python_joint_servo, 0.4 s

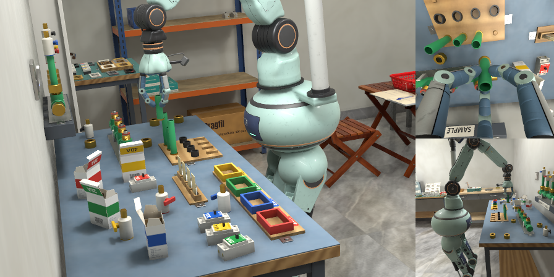R joints -20 21 107 -2 48 -32, 441 163 185, 0 0 -100, 60 80 1, 14, tips 0 -15 146, 13 8 146, -14 8 146. Torso joints 319. Base. Camera 714 1767 574, -24 -92 -30, -96 27 -8
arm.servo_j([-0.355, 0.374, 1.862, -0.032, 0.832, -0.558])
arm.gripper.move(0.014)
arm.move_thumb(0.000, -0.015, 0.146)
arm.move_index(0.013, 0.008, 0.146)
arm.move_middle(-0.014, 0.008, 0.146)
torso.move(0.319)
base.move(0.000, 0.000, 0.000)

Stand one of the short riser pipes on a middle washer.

arm.servo_j([-0.185, 0.454, 1.688, -0.021, 0.926, -0.819])
arm.gripper.move(0.000)
arm.move_thumb(0.000, -0.002, 0.140)
arm.move_index(-0.001, -0.001, 0.138)
arm.move_middle(0.002, -0.002, 0.138)
